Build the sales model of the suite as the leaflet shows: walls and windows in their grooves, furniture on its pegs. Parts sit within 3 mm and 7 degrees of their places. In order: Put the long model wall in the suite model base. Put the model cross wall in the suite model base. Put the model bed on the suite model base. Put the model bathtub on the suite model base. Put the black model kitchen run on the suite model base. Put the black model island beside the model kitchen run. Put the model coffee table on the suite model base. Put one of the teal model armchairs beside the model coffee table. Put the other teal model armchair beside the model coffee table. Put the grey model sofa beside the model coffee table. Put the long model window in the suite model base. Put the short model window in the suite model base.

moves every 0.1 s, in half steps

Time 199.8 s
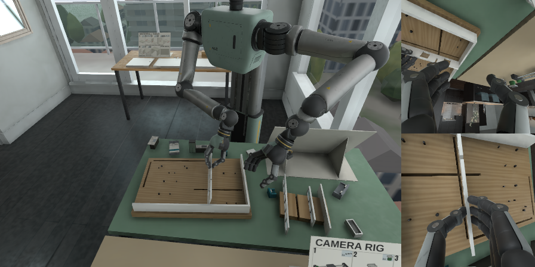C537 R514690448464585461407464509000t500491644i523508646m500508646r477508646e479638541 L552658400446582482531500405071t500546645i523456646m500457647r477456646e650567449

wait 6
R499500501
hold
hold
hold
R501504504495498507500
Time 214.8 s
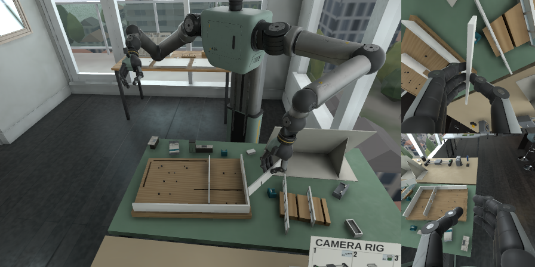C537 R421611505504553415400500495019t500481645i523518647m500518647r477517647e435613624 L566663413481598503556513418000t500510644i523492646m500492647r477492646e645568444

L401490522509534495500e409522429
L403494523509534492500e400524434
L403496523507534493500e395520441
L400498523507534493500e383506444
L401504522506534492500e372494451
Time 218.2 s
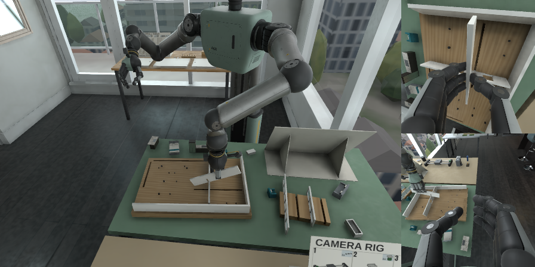C537 R420611505504553415400500495019t500481645i523518647m500518647r477517647e435613624 L517677424503597524501524403000t500510644i523492646m500492647r477492646e578571421

L510498502501500501500
L511500501500500506500
L514506501499500514500
L518512500502500523500
L523516501503500530500
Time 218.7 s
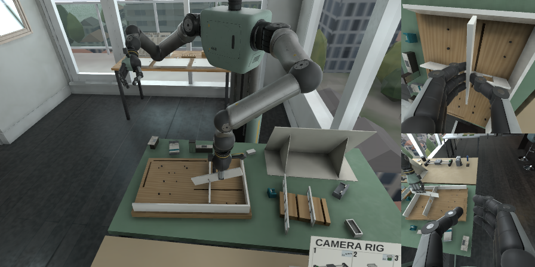C537 R420611505504553415400500495019t500481645i523518647m500518647r477517647e435613624 L519678424496597525499525403000t500510644i523492646m500492647r477492646e588573421

L523518501501500531500
L520518501500500530500
L515518502500500527500
L507510502501500516500
L504504502
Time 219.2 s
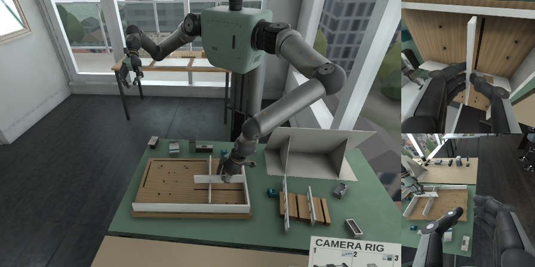C537 R421611505504553415400500495019t500481645i523518647m500518647r477517647e435613624 L523683424471592526493525403000t500510644i523492646m500492647r477492646e606576424

L501500501
hold
hold
L501498501
L501500501
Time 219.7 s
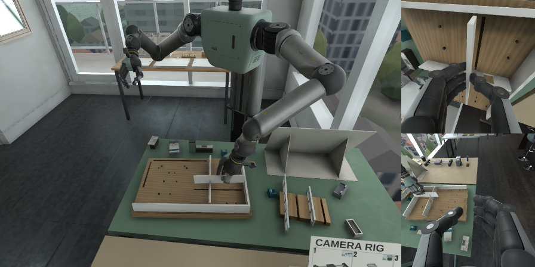C537 R420611505504553415400500495019t500481645i523518647m500518647r477517647e435613624 L523683424471592526492525403000t500510644i523492646m500492647r477492646e606576424

L499506499500500503500
L497514497500500506500
L499516499498500504500
L501516501
L501512501
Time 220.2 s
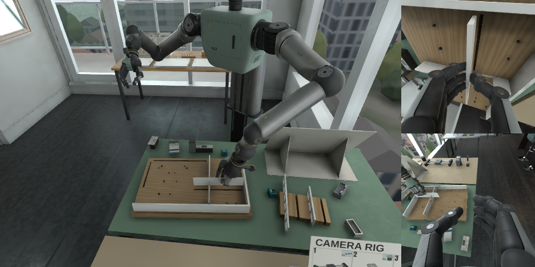C537 R421611505504553415400500495019t500481645i523518647m500518647r477517647e435613624 L522687423468591526492524403000t500510644i523492646m500492647r477492646e605578424

L501508501
L501504501
L501502501
L503502500
L503502497
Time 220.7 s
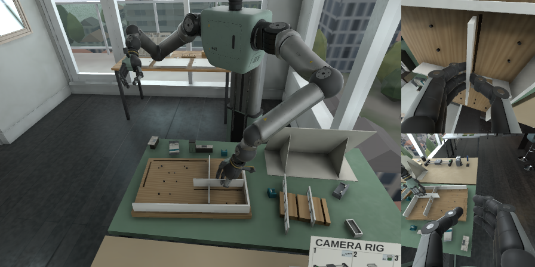C537 R421611505504553415400500495019t500481645i523518647m500518647r477517647e435613624 L522689423468591526491524403000t500510644i523492646m500492647r477492646e605579424

L502502493
hold
L501502501492500500500
L501502507486500499500
L502502509485500498500i500515493m500517491r500516491
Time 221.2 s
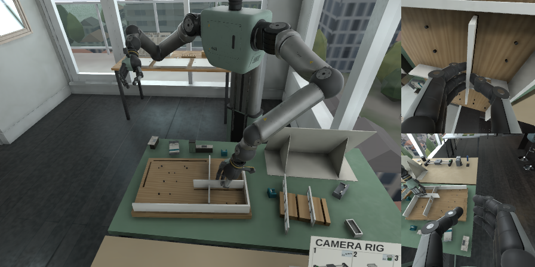C537 R420611505504553415400500495019t500481645i523518647m500518647r477517647e435613624 L522690423468592521491519402000t500510644i523492646m500492647r477492647e605579424

L501502507486500496500
L500502506490500498500
hold
hold
hold
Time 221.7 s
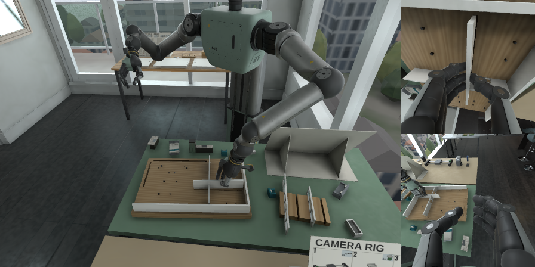C537 R420611505504553415400500495019t500481645i523518647m500518647r477517647e435613624 L522690423469594514492512401000t500510644i523492646m500492646r477492646e606579424

L500502500496504496500
L497504500495506491500
L497506500496504493500
L500506500
L503504503499498499500
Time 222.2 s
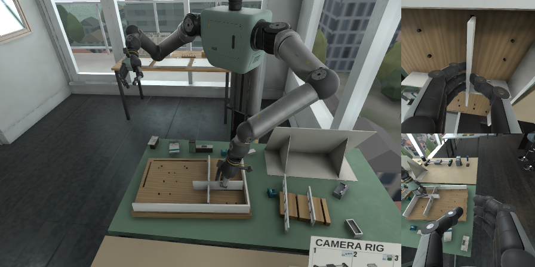C537 R420611505504553415400500495019t500481645i523518647m500518647r477517647e435613624 L521692423474596512489510401000t500510644i523492647m500492646r477492646e602580423

L503500506500492500500e493498498
L501500507500490500500
L503500506500492500500
L501500501500498500500
L500502500500504500500
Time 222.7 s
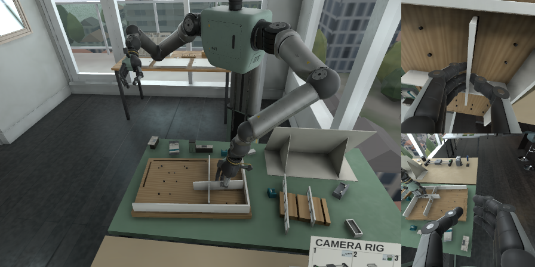C537 R421611505504553415400500495019t500481645i523518647m500518647r477517647e435613624 L522692424473596511495510401000t500510644i523493646m500493646r477492646e602580423

L500504500499506501500
L501506499500504503500
L503506500501502504500
L501506501500500506500
L501506501500498506500i500516492r500515493
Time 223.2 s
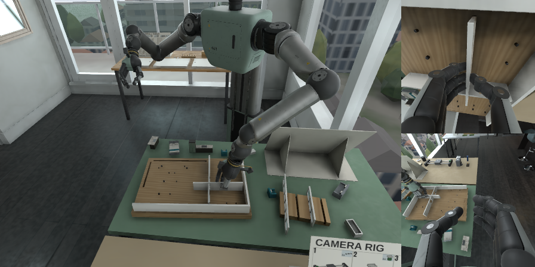C537 R421611505504553415400500495019t500481645i523518647m500518647r477517647e435613624 L522694423471595512491510401000t500510644i523492647m500492646r477492646e603581424

L501504501500500506500
L501504501
L503504503500500503500
hold
hold
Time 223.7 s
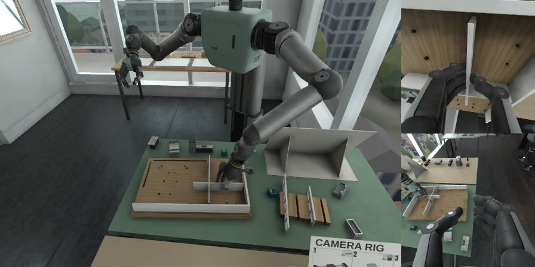C537 R421611505504553415400500495019t500481645i523518647m500518647r477517647e435613624 L522695423467594512491509401000t500510644i523492646m500492646r477492646e605581424

hold
L501498501
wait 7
Lt500481491i500512495m500512495r500511496
L501500501t500494498i500503499m500504499r500503499
L504502502t500501500i500499500m500499500r500499500
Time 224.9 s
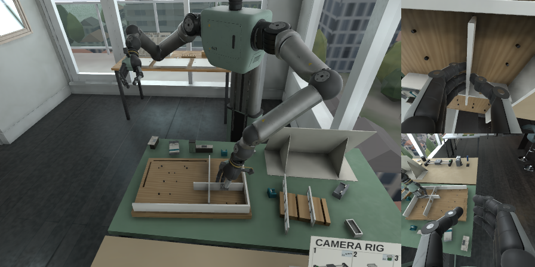C537 R421611505504553415400500495019t500481645i523518647m500518647r477517647e435613624 L522695423468594512491509401001t500510645i523492647m500492647r477492646e605581424

L504504502
Lt500501499m500499499r500499499
L501502501i500499500
L501500501t500503500i500497500m500497500r500497500
Lt500507500i500491499m500492500r500493500
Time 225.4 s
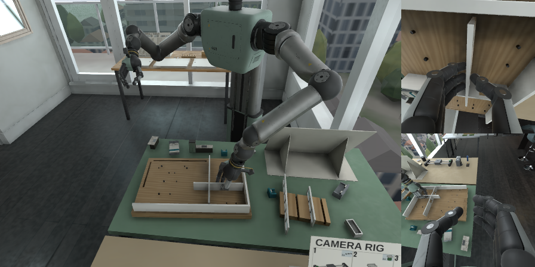C537 R420611505504553415400500495019t500481645i523518647m500518647r477517647e435613624 L522696423468594512491510401007t500513644i523489647m500489646r477489646e605581424

Lt500508500i500492500r500493501
Lt500505500i500495500
hold
hold
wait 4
L501494501
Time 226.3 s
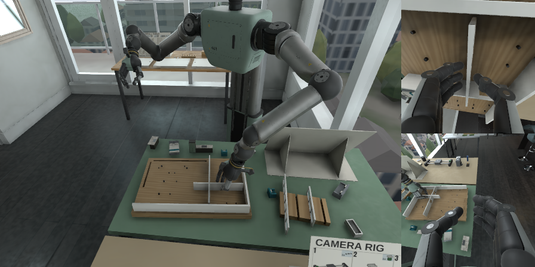C537 R420611505504553415400500495019t500481645i523518647m500518647r477517647e435613624 L522695423468594512491509401019t500519645i523483647m500482646r477483646e605581424

L501488501
L501480501
L501476501
L501476501
L501484501
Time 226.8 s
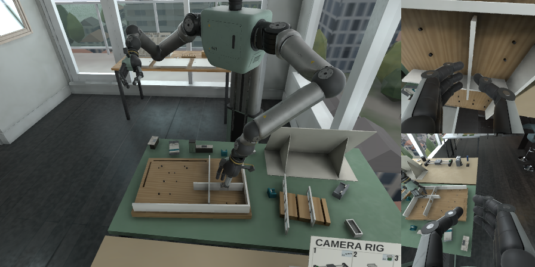C537 R421611505504553415400500495019t500481645i523518647m500518647r477517647e435613624 L522691424468594512491509401019t500519645i523483647m500482646r477483646e607579424

hold
L501498501
hold
Lt500501501i500498500r500498501
Lt500509504i500484504m500491503r500484504
Lt500525506i500455503m500472505r500455503
Lt500546502i500430491m500455502r500430490
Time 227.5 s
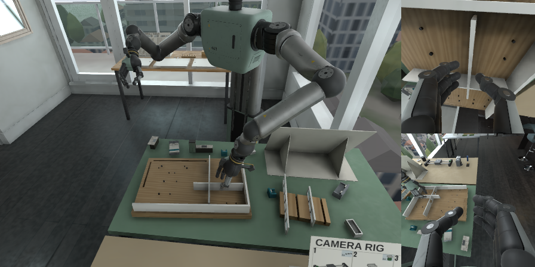C537 R420611505504553415400500495019t500481645i523518647m500518647r477517647e435613624 L522690423468594512491509401036t500527648i523467651m500473650r477467651e607579424

Lt500546498i500437484m500453497r500437484
Lt500534495i500462484r500462484
Li500483489r500485491
Lt500510497i500491493r500490492
Lt500506498i500491493r500491493
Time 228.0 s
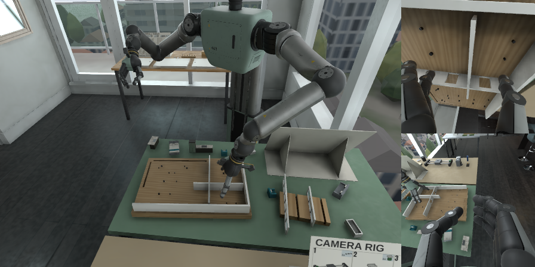C537 R420611505504553415400500495019t500481645i523518647m500518647r477517647e435613624 L522690423468594512491509401126t500572646i523403634m500427647r477404635e607579424

hold
L500496503t500499499m500502500
L492488510500494497500t500495500m500505500
L485478519499488493500t500492500m500508500
L474476531498482489500t500490500m500510500
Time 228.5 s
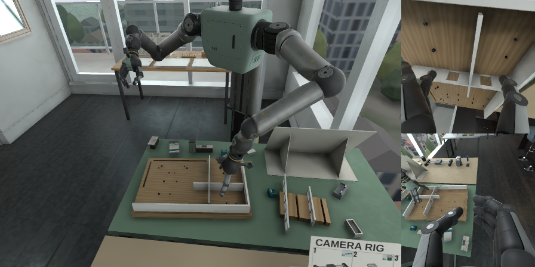C537 R421611505504553415400500495019t500481645i523518647m500518647r477517647e435613624 L521688425469594511495510401123t500571645i523398630m500430647r477397629e606578424

L467478541498478486500t500490500m500510500
L459478547499474484500t500492499m500511499
L458480552501470483500t500493499m500511499e418500490
L458482552500468482500t500494500m500511500e410498493
L458486552502468482500t500494500m500505500e407502498
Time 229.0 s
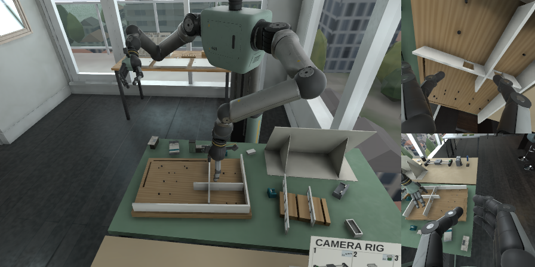C537 R420611505504553415400500495019t500481645i523518647m500518647r477517647e435613624 L510683438483598504523508403092t500558645i523398630m500448646r477397629e588578422

L458486552504468483500t500493500m500505500e406504504
L459488550504470483500t500492500e406504509
L459490550505470482500t500499500i500501500m500509500
L459490550508468482500t500488500i500503502m500525497r500503503
L458492552509468483500t500500499i500499499m500499500r500500499
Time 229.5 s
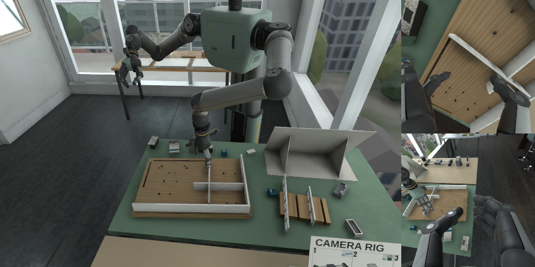C537 R420611506504553415400500495019t500481645i523518647m500518647r477517647e435613624 L499680452498600506552506415073t500551645i523401632m500461646r477398630e564580424

L459494550508470485500t500497500r500500499
L461494549509470486500t500498500i500496496m500489501r500498498e426490526
L462494548509468486500t500499500i500496496m500494500e423476529
L461494546511468488500i500496496e432482529
L461496549513468488500i500498498e443500530
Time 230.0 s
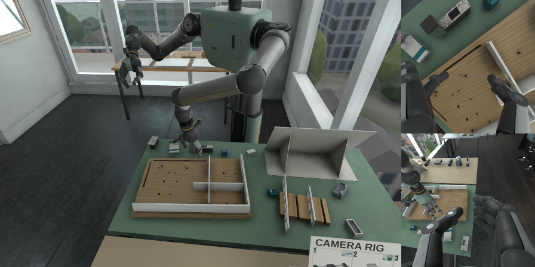C537 R420611506504553415400500495019t500481645i523518647m500518647r477517647e435613624 L488679466509598516575504434076t500548645i523401633m500454646r477397629e544578432

L462498548515468489500t500501500e450502529
L462498548515468489500i500498498e456506529
L462500545513470491500e466516528
L462502548515470492500i500498498e470526527
L462502548516468494500
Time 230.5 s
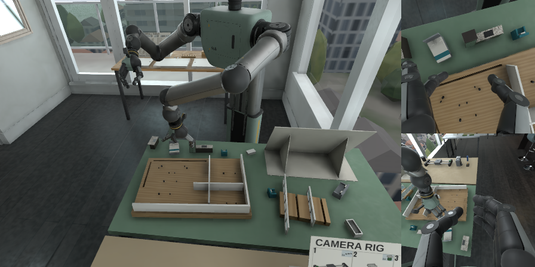C537 R420611506504553415400500495019t500481645i523518647m500518647r477517647e435613624 L476679479512594532592502460077t500548645i523403634m500454646r477397629e534581439

L465506548516468494500
L465508548516468494500
L465510548517468495500
L465516548519468497500
L466520546517470498500
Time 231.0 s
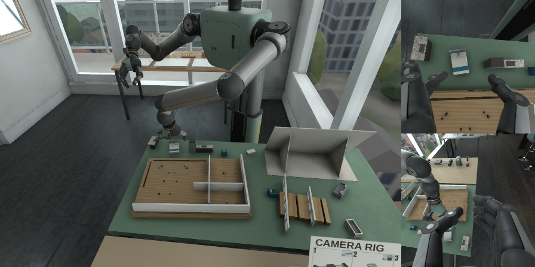C537 R420611506504553415400500495019t500481645i523518647m500518647r477517647e435613624 L465681493505586550599500490077t500548645i523404635m500454646r477397629e530591445

L468528545516470499500
L472534541514472501500
L483542529510480502500
L492542515504490502500
L498534507501496501500
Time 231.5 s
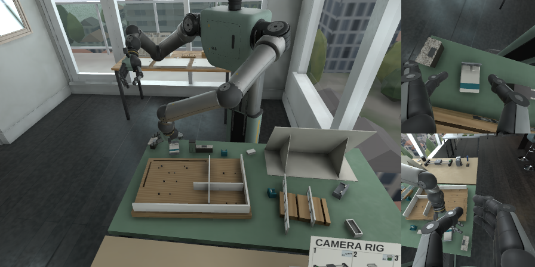C537 R420611506504553415400500495019t500481645i523518647m500518647r477517647e435613624 L458690502495580559599499510077t500548645i523404635m500454646r477397629e530602451

L500522503501498501500
L504516499
L504510499
L503506500
L503502500
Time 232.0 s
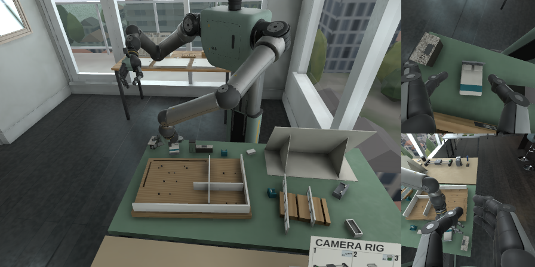C537 R420611506504553415400500495019t500481645i523518647m500518647r477517647e435613624 L458696502494580560599500511077t500548645i523404635m500454646r477397629e530605453

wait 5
L506498500
hold
hold
Li500493494m500501500
L511502503500502500500t500497500m500504500
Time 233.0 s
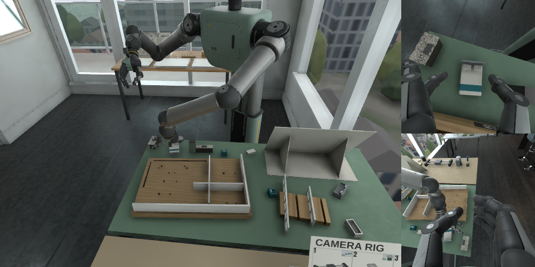C537 R420611506504553415400500495019t500481645i523518647m500518647r477517647e435613624 L458696502494580560599500511077t500548645i523404635m500454646r477397629e530605453

L518510505t500496500m500505500
L518524505500502500500t500496500m500505500
L511534503t500497500
L506538503
L503532500t500499500m500503500
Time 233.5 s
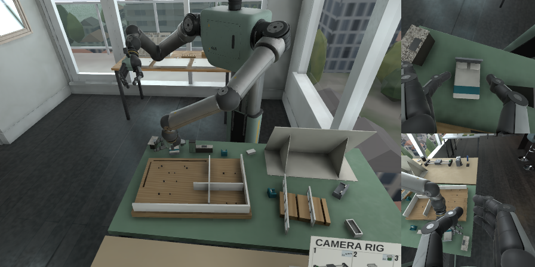C537 R420611506504553415400500495019t500481645i523518647m500518647r477517647e435613624 L461703503495580560600499510068t500545645i523399631m500459646r477397629e530608456

L504524502t500494499i500500499m500511499r500503503
L503514500t500498500i500498498m500500501r500500501
L503506500i500497497m500497500
Li500497498
Lr500499499
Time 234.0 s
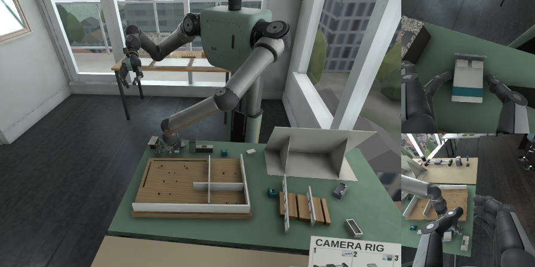C537 R420611506504553415400500495019t500481645i523518647m500518647r477517647e435613624 L461708503495580560600499510064t500542645i523401632m500461647r477398630e529610458

Li500497497m500499500
Lt500498500m500502500r500499499
Lt500495500m500506500
Lt500492500m500509500
Lt500489500m500511500
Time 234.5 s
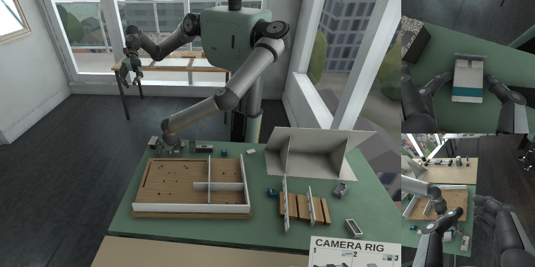C537 R420611506504553415400500495019t500481645i523518647m500518647r477517647e435613624 L461708503495580560600499510058t500539645i523397629m500464646r477399631e529610458

Lt500498500m500503500
Lt500494499i500503503m500510498r500501500
Lt500488497i500506505m500520495r500503503
Lt500484496m500525493r500506505
Li500506505r500506505
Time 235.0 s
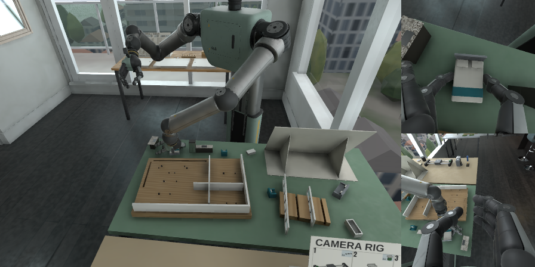C537 R420611506504553415400500495019t500481645i523518647m500518647r477517647e435613624 L461708503495580560600499510051t500535645i523402633m500467646r477402634e529610458

Lt500482496i500506505m500526493r500507505
Lt500483496i500507505r500507505
Li500507505
Lr500507505
Li500496497r500494496
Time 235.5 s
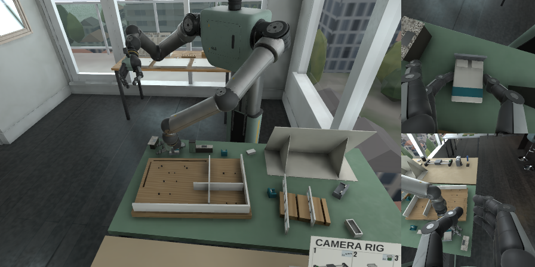C537 R420611506504553415400500495019t500481645i523518647m500518647r477517647e435613624 L460707503494580560600500510050t500535645i523411640m500467646r477406636e529610458

Li500494496r500492493
Lr500492493
Li500495496r500492493
Li500497497r500499499
Li500497497
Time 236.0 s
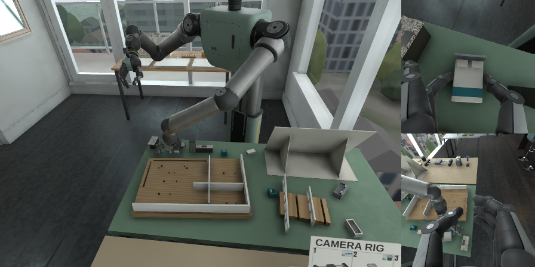C537 R420611506504553415400500495019t500481645i523518647m500518647r477517647e435613624 L461708503495580560600499510050t500535645i523405636m500467646r477397629e529610458

Lr500501501
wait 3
L503480500
L503458500
L504438499501502501500
L509424495500506500500
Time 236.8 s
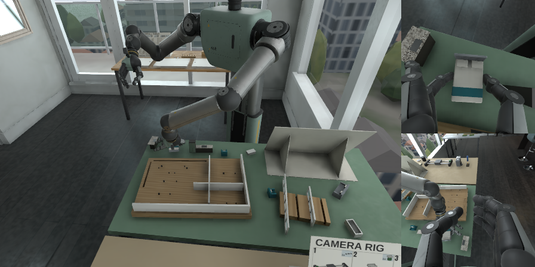C537 R420611506504553415400500495019t500481645i523518647m500518647r477517647e435613624 L461700503495580560600500509050t500535645i523406636m500467646r477398629e531607453

L524418481500516500500
L540422469501526499500e500442465
L550438463501534499500
L552454462503536500500
L553464457503538500500
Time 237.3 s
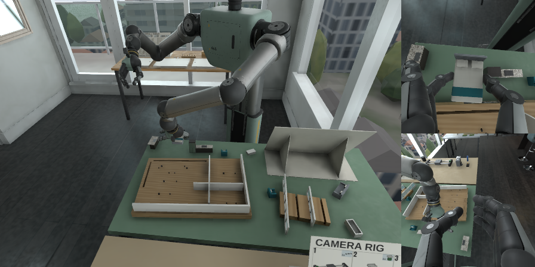C537 R420611506504553415400500495019t500481645i523518647m500518647r477517647e435613624 L470683496507580559599500488050t500535645i523406636m500467646r477398629e533594444

L553472457500538500500e481442493
L553478460500538500500e479438497
L553480460501536499500e476442503
L553482460501536499500e478452506
L555486459500538500500
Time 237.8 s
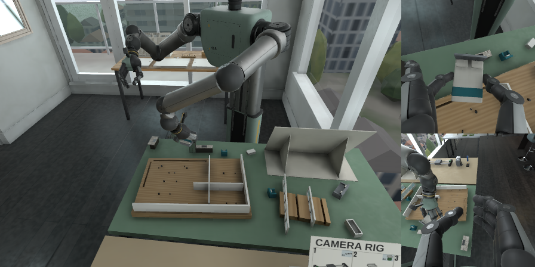C537 R420611506504553415400500495019t500481645i523518647m500518647r477517647e435613624 L484677485527580554589500455050t500535645i523406636m500467646r477398629e529579442

L556490460499538499500
L554490462499536499500
L554492462500536500500
L554494462500538500500
L556496460500538500500
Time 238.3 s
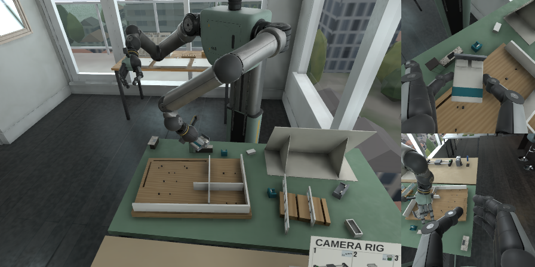C537 R420611506504553415400500495019t500481645i523518647m500518647r477517647e435613624 L500675472545580539565500424050t500535645i523406636m500467646r477398629e528571442

L554500462500536500500
L554502462499536499500
L556504463499536499500e494478508
L556506460500538500500
L554510462500536500500
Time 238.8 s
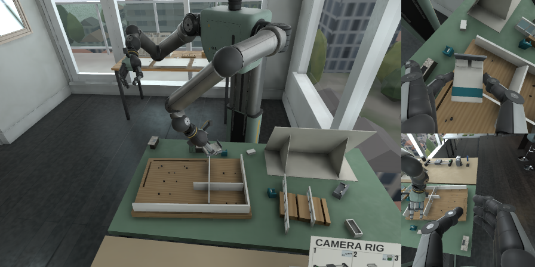C537 R420611506504553415400500495019t500481645i523518647m500518647r477517647e435613624 L514676461556580521535500406050t500535645i523406636m500467646r477398629e528566442

L557514462500536500500e507500493
L556520463500536500500
L553528463500536500500
L550536466500532500500
L537542478500522500500
